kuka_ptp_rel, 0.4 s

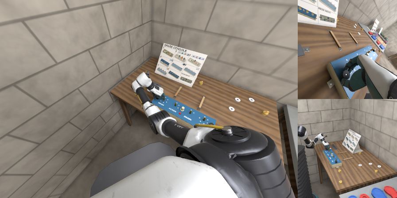R joints 36 -2 58 -35 -110 113, 492 -316 72, -1 0 -100, -49 -87 0, 23, tips 15 27 124, 24 66 125, 6 65 125, -10 43 56, -22 41 51. Torso joints 428. Base. Head -25 52. Camera 61 -35 704, 55 -26 -79, -42 -91 0

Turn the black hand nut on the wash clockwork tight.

PTP_REL {A1 -11.27, A2 -0.56, A3 18.10, A4 -3.87, A5 13.81, A6 -30.79}
GRIP(29.7)
SET_thumb({thumb_x -0.8, thumb_y -5.7, thumb_z 0.7})
SET_index({index_x 0.6, index_y 4.5, index_z 0.6})
SET_middle({middle_x 0.0, middle_y 4.3, middle_z 0.8})
